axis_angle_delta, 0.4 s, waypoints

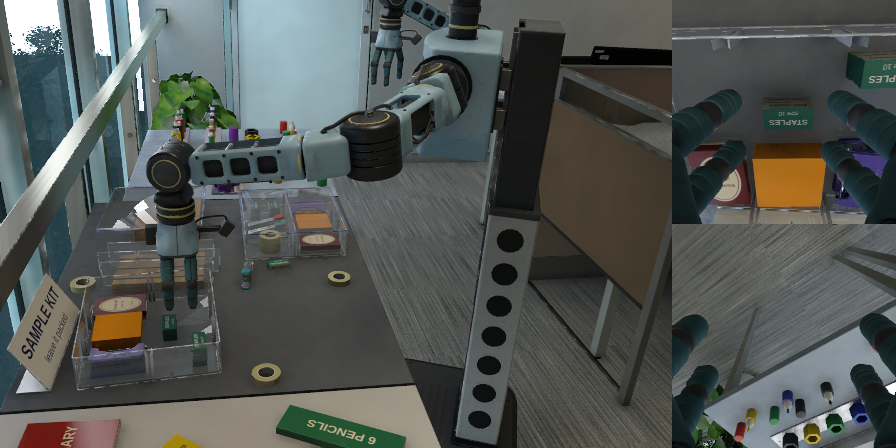R 271 -388 1061, 0 0 -100, 17 98 0, 90, tips 19 -53 131, 19 53 131, -19 53 131, -19 -53 131. L 430 585 884, 1 1 -100, -45 89 0, 50, tips 19 34 131, 19 -33 131, -19 -33 131, -19 33 131. Base. Camera -33 1424 1451, 21 -88 -42, -97 -25 4

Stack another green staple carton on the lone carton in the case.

right position: 0.0 0.0 0.0; rotation: 0.98 -0.19 0.03 0.1; thumb: 0.0 0.0 0.0; middle: 0.0 0.0 0.0; ring: 0.0 -0.1 0.0
left position: -3.0 -8.8 0.7; rotation: -0.01 0.00 -1.00 28.5; gripper: 5.1; thumb: 0.0 0.0 0.0; index: 0.0 0.0 0.0; middle: 0.0 -0.1 0.0; ring: 0.0 0.1 0.0
base: 0.0 0.0 0.0
